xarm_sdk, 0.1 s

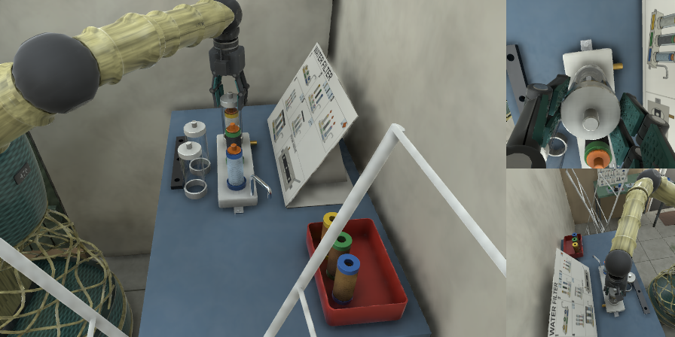R 701 251 181, 1 1 -100, 97 -23 0, 56. Camera 870 -713 721, -9 77 -63, 100 9 -3
arm.set_servo_cartesian([701.3, 250.8, 180.5, 179.8, -0.8, 76.7])
arm.set_gripper_position(428)

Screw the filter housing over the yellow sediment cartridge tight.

arm.set_servo_cartesian([700.5, 250.8, 180.5, 180.6, -0.1, 49.2])
arm.set_gripper_position(330)
